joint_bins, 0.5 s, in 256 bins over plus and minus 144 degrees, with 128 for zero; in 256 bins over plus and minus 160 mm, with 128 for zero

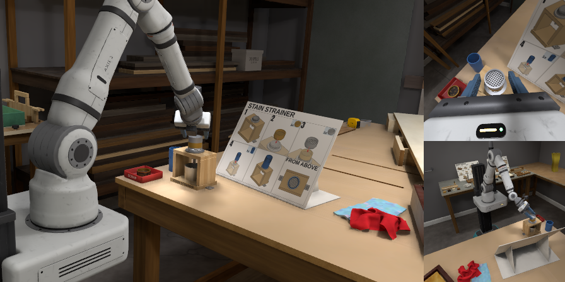R joints -4 25 120 120 25 39, 651 126 174, 66 41 -63, 54 -84 1, 62. Torso joints 499. Camera -486 -833 506, 77 60 -23, 62 -78 5

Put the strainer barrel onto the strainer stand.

130 128 125 110 137 118 205 128
